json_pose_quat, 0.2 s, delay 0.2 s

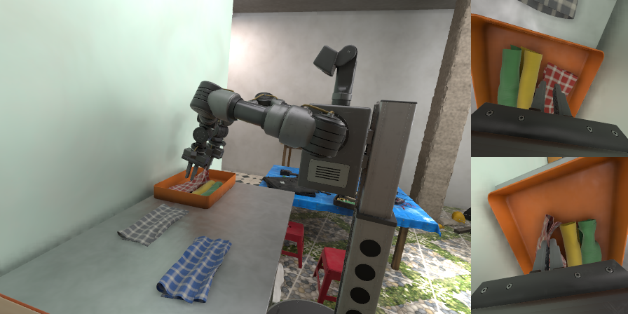R 657 -129 102, 26 4 -97, -96 -13 -26, 4. L 631 61 102, 26 3 -97, 96 13 26, 15. Base. Camera -1 984 452, 40 -89 -21, -90 -42 8
{"right": {"position": [0.657, -0.129, 0.102], "rotation": [0.099, -0.748, 0.650, -0.086], "gripper": 0.004}, "left": {"position": [0.631, 0.061, 0.102], "rotation": [0.086, 0.652, 0.747, 0.099], "gripper": 0.015}, "base": [0.000, 0.000, 0.000]}

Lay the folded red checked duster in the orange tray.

{"right": {"position": [0.665, -0.125, 0.106], "rotation": [0.112, -0.746, 0.648, -0.100], "gripper": 0.002}}
